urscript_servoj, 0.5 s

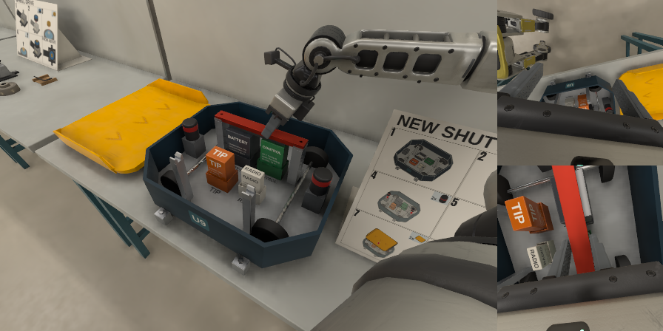R joints 100 77 -103 111 -92 62 8, 462 -326 164, 36 18 -91, 45 -89 0, 30. L joints 124 37 -86 97 -59 110 156, 380 150 405, 0 0 -100, 100 0 0, 110. Torso joints 461. Base. Head -32 45. Camera 109 -43 487, 60 -37 -71, -53 -85 0
servoj([1.7424, 1.3401, -1.7996, 1.9336, -1.6108, 1.0836, 0.1420]) # right
rq_move(185) # right
servoj([2.1616, 0.6536, -1.4960, 1.6871, -1.0287, 1.9205, 2.7219]) # left
rq_move(0) # left
set_torso([0.461])
set_base([0.000, 0.000, 0.0000])
set_head([-0.5573, 0.7839])

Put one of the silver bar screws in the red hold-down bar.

servoj([1.7603, 1.3400, -1.7794, 1.9312, -1.5888, 1.1186, 0.1373]) # right
rq_move(157) # right
set_base([0.000, 0.000, 0.0004])
set_head([-0.5546, 0.7839])
